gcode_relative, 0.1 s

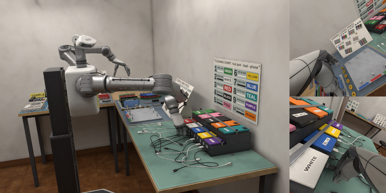R 622 -221 20, 18 12 -98, -10 -98 -14, 0, tips 18 44 122, 20 59 124, 7 48 68, -11 46 60. L 356 449 333, 0 0 -100, -100 0 0, 104, tips 9 10 133, 25 -112 135, 6 -113 135, -11 -113 131. Base. Camera 86 -1536 633, 22 95 -24, 97 -24 -5

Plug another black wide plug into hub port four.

T1 G91 G1 X1.9 Y-0.2 Z0.1 A0.0 B0.0 C0.0 S0.2
